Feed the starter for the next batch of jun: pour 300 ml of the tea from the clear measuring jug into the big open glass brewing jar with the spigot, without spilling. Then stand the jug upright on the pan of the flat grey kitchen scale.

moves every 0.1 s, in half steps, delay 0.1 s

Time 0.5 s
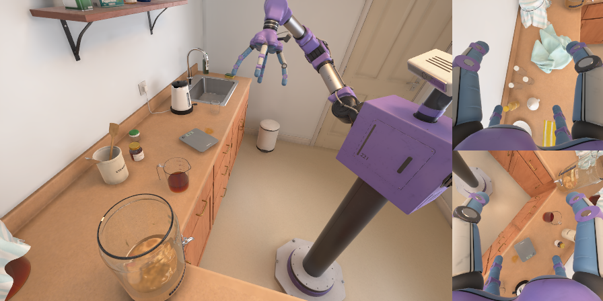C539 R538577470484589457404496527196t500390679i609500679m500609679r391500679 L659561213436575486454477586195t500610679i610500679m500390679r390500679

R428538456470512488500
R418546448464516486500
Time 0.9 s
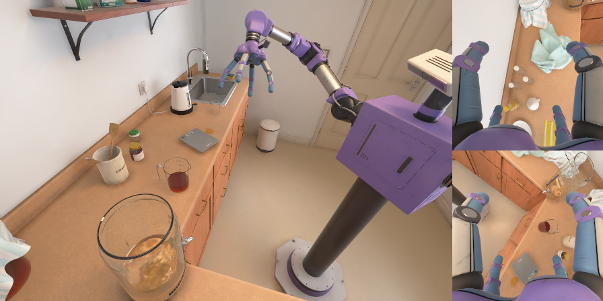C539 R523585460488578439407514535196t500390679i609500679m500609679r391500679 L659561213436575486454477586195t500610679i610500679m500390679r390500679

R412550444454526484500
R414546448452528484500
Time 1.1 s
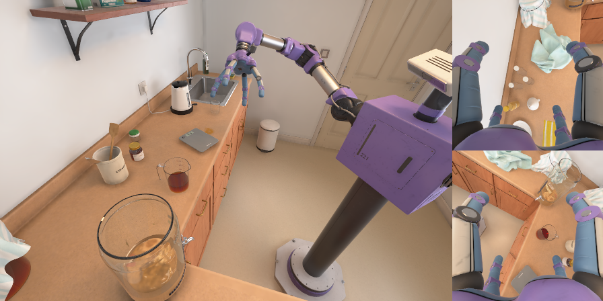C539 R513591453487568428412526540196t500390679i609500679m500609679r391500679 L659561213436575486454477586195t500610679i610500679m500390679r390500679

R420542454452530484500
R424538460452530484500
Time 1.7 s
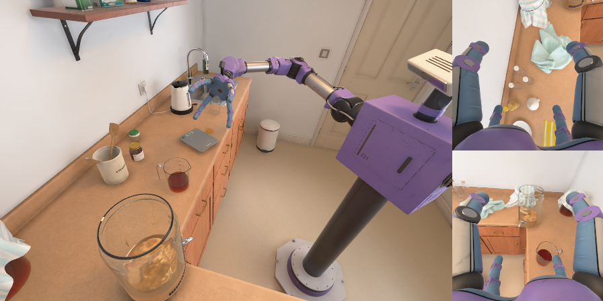C539 R489601441470530409436564543196t500390679i609500679m500609679r391500679 L659561213436575486454477586195t500610679i610500679m500390679r390500679

R442522490456534482500
R444520498458536480500
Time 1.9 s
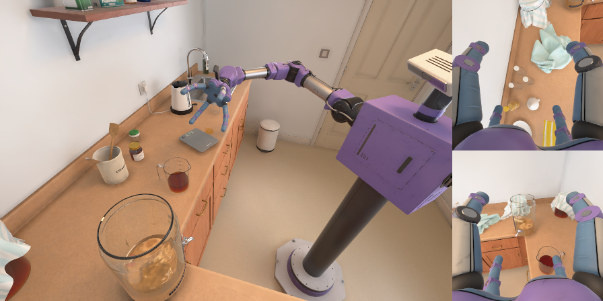C539 R482603440460518410447575538196t500390679i609500679m500609679r391500679 L659561213436575486454477586195t500610679i610500679m500390679r390500679

R448518504458536478500
R454518506460536478500
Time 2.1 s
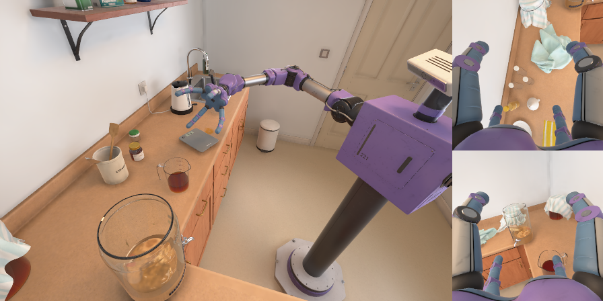C539 R476605440450508414458585532196t500390679i609500679m500609679r391500679 L659561213436575486454477586195t500610679i610500679m500390679r390500679

R456518510460536478500
R462518512460534476500
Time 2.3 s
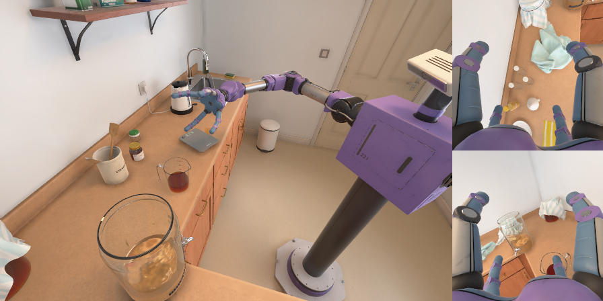C539 R471607441440500420469592524196t500390679i609500679m500609679r391500679 L659561213436575486454477586195t500610679i610500679m500390679r390500679

R468518514462534474500
R472518514462534472500
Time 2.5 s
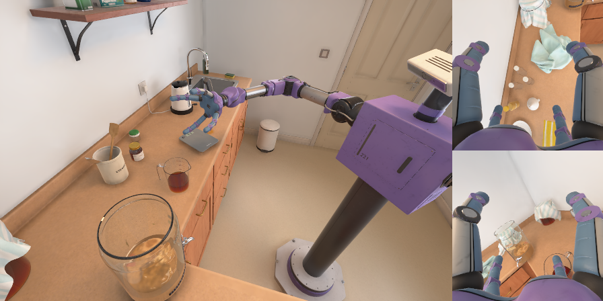C539 R466609443430495429481597513196t500390679i609500679m500609679r391500679 L659561213436575486454477586195t500610679i610500679m500390679r390500679

R478518514462532470500
R482520512464530466500
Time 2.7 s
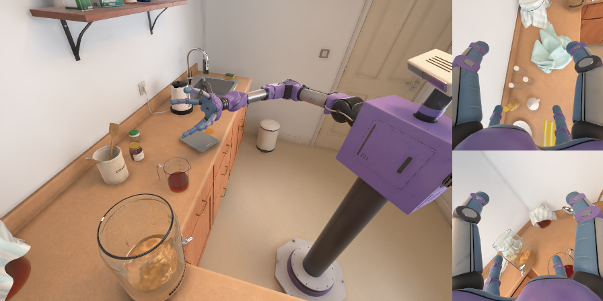C539 R463611445421494438492600500196t500390679i609500679m500609679r391500679 L659561213436575486454477586195t500610679i610500679m500390679r390500679

R486520510466530464500
R490522506464528462500
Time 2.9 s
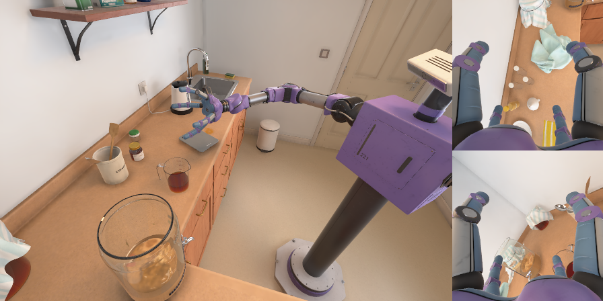C539 R461613447415497448504599487196t500390679i609500679m500609679r391500679 L659561213436575486454477586195t500610679i610500679m500390679r390500679

R494522502464524462500
R496520500466522460500
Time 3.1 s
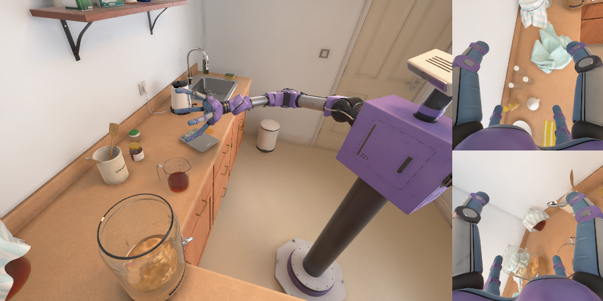C539 R460616448410503457517595473196t500390679i609500679m500609679r391500679 L659561213436575485454477586195t500610679i610500679m500390679r390500679

R500518496468520458500
R504520492470518458500
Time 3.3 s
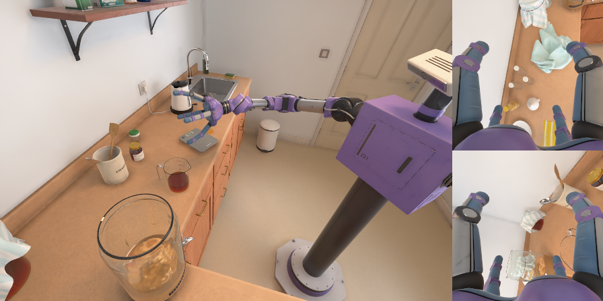C539 R460619448408512462528587459196t500390679i609500679m500609679r391500679 L659561213436575485454477586195t500610679i610500679m500390679r390500679

R506520492470518456500
R506518490472516456500
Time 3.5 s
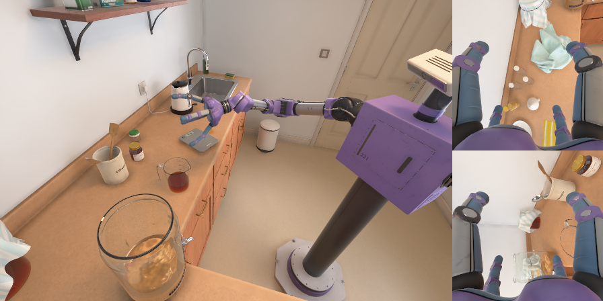C539 R460621447409523466538576447196t500390679i610500679m500609679r391500679 L659561213436575485454477586195t500610679i610500679m500390679r390500679

R504518490472514454500
R504520490474512454500
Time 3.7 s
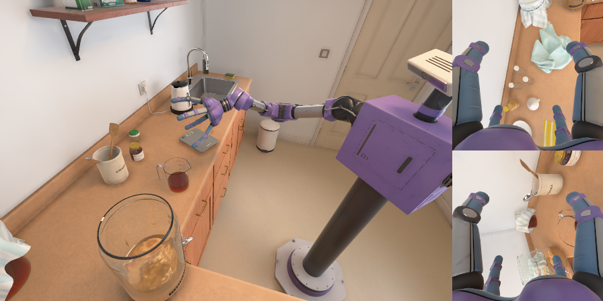C539 R461623446412534468547562437196t500390679i609500679m500609679r391500679 L659561213436575485454477586195t500610679i610500679m500390679r390500679

R506520490476512452500
R506522492476512452500
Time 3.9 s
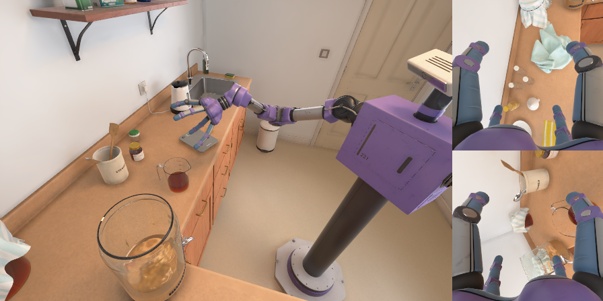C539 R462626445417546467554547430196t500390679i610500679m500609679r391500679 L659561213436575485454477586195t500610679i610500679m500390679r390500679

R504524494478514450500
R502526496480514448500
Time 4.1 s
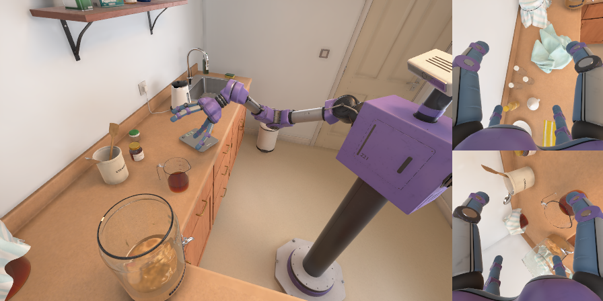C539 R463629444425557466557529423196t500390679i610500679m500609679r391500679 L659561213436575485454477586195t500610679i610500679m500390679r390500679

R502528496484514448500
R502532500486514446500
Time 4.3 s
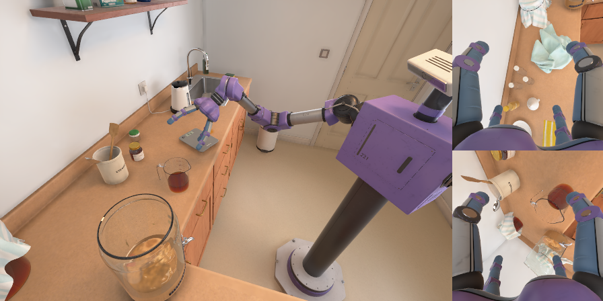C539 R463632443436568465557512419196t500390679i610500679m500609679r391500679 L659561213436575485454477586195t500610679i610500679m500390679r390500679

R502532500488514450500
R502530500492512458500
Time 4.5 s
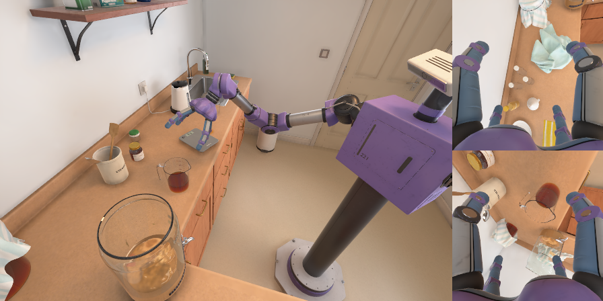C539 R464636443448577463554496416196t500390679i610500679m500609679r391500679 L659561213436575485454477586195t500610679i610500679m500390679r390500679

R502526502496508466500
R502520502498506474500
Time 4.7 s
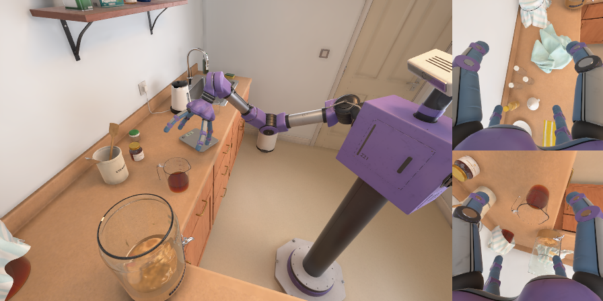C539 R465639443459583463549486414196t500390679i610500679m500609679r391500679 L659561213436575485454477586195t500610679i610500679m500390679r390500679

R502512502500506484500
hold
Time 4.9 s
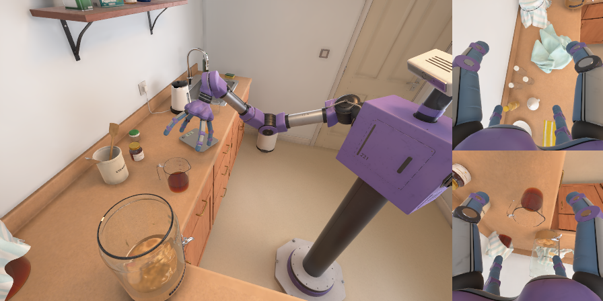C539 R465641443465586463546481413196t500390679i610500679m500609679r391500679 L659561213436575485454477586195t500610679i610500679m500390679r390500679

hold
R498502500t500501500i499500500m500499500r501500500
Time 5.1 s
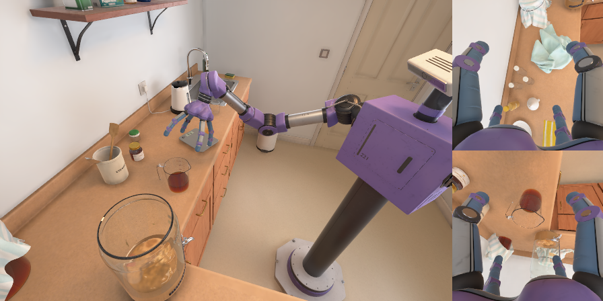C539 R465641443466587463545481413196t500390679i610500679m500609679r391500679 L659561213436575486454477586195t500610679i610500679m500390679r390500679

R492516492t500512500i488500500m500488500r512500500
R486534484
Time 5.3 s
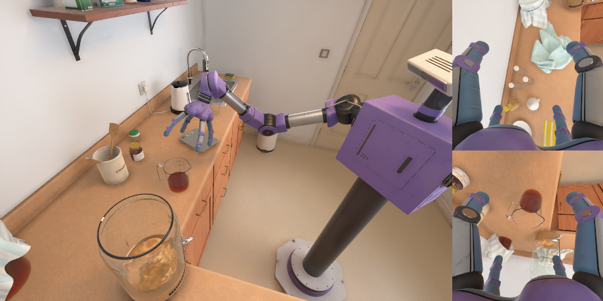C539 R465642443466587464545481413196t500391679i609500679m500609679r391500679 L659561213436575486454477586195t500610679i610500679m500390679r390500679

R480548478t500510500i489500500m500489500r511500500
R476556472500498500500t500499501i497500501m500497501r503500501
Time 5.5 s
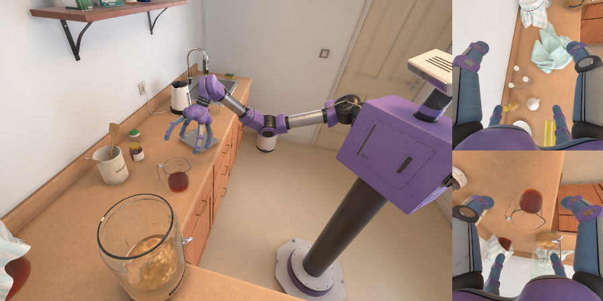C539 R463646441466587463545481413177t500402679i598500679m500598679r402500679 L659561213436575486454477586195t500610679i610500679m500390679r390500679

R472560468t500511503i479500503m500480503r521500503
R470564464500498502500t500499499i499500499m500499499r501500499
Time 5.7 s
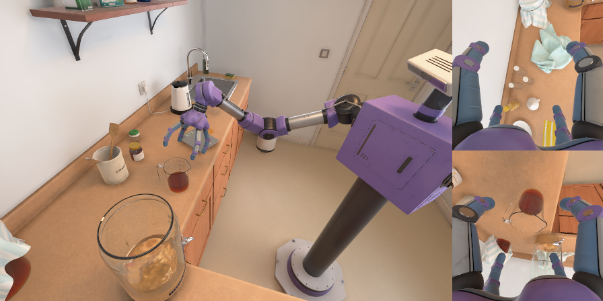C539 R461653438467587463546481413176t500401680i596500680m500596680r404500680 L659561213436575486454477586195t500610679i610500679m500390679r390500679

R468564464500498502500t500501498
R468562464500498502500t500501499i499500499m500499499r501500499
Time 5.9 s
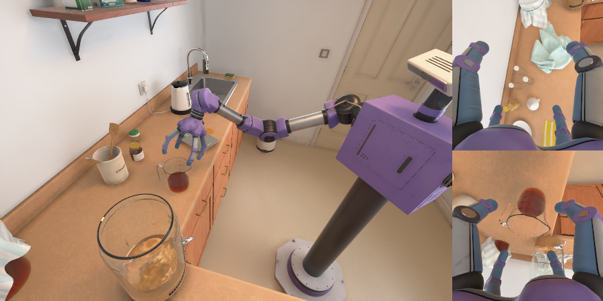C539 R457660434467587463547481414163t500406680i588500681m500588681r412500681 L659561213436575485454477586195t500610679i610500679m500390679r390500679

R470560466500498502500t500501499i504500499m500504499r496500499
R474558470
